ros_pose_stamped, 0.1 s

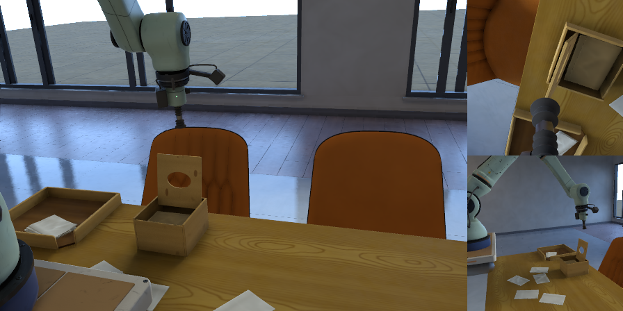R 836 -60 242, 13 1 -99, -87 -49 -11, 40. Camera 23 -447 506, 89 29 -35, 30 -95 -5
pose: {position: {x: 0.8360, y: -0.0602, z: 0.2421}, orientation: {x: -0.861, y: 0.505, z: -0.052, w: 0.035}}
gripper: {position: 0.0400}

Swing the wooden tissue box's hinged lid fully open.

pose: {position: {x: 0.8091, y: -0.0648, z: 0.2630}, orientation: {x: -0.854, y: 0.502, z: -0.116, w: 0.076}}
